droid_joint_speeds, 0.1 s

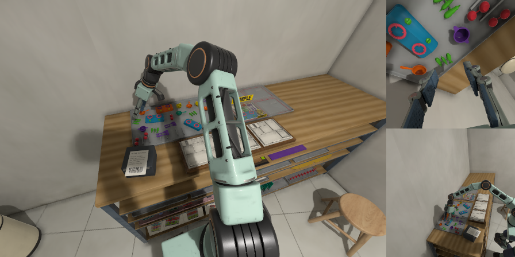R joints 13 49 32 70 0 51 -52, 694 166 99, 19 42 -89, -85 52 6, 54. Torso joints 264. Base. Camera -2 108 603, 67 -23 -70, -33 -94 0

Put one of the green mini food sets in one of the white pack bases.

[-0.06, 0.24, 0.05, -0.06, -0.08, -0.31, -0.29, 0.61, 0.001, 0.000, 0.000, 0.00]
